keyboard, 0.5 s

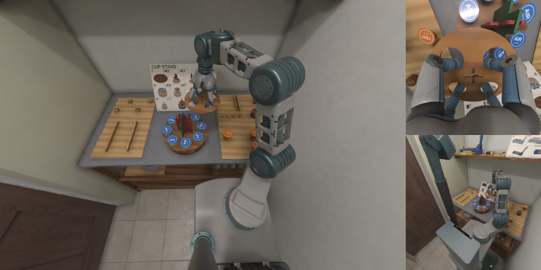R -1 487 540, -6 100 4, -55 -6 83, 63, tips 0 -41 157, 41 0 157, 0 41 157, -41 0 157. Base. Camera 729, 0 84 55, 100 0 0

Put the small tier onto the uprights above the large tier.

> a82 r4 s67 k1 e3 x15
